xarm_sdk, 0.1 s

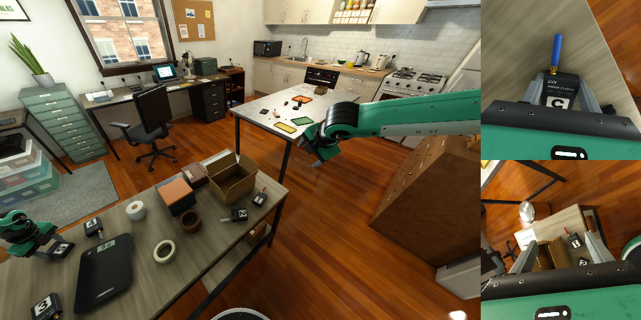R 596 -244 352, 50 0 -87, -77 -46 -44, 80. L 403 752 15, 0 -4 -100, 100 -7 0, 54. Base. Head 0 40. Camera 139 1 710, 76 0 -64, 0 -100 0
right.set_servo_cartesian([595.6, -244.2, 351.6, -153.2, -13.3, -66.1])
right.set_gripper_position(617)
left.set_servo_cartesian([402.6, 752.0, 14.7, 179.8, 2.0, 85.8])
left.set_gripper_position(418)
base.move(0.0, 0.0, 0.0)
head.move(-0.1, 40.0)

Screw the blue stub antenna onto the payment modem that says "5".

right.set_servo_cartesian([596.0, -243.5, 351.6, -153.2, -13.3, -66.1])
left.set_servo_cartesian([402.3, 751.8, 12.3, 179.8, 2.1, 85.8])
left.set_gripper_position(519)
base.move(0.0, 0.2, 0.0)
head.move(0.1, 40.0)
